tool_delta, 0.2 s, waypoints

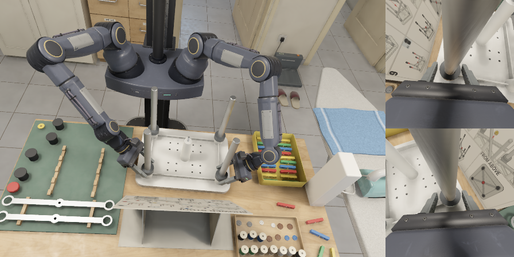R -59 984 544, 66 71 -24, -34 0 -94, 60. L 241 984 531, -70 71 -6, -8 0 100, 60. Base. Camera 1061, 10 79 61, 99 -13 0

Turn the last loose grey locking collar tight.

R501502499536500464500 L501500500537500465500 B500500500
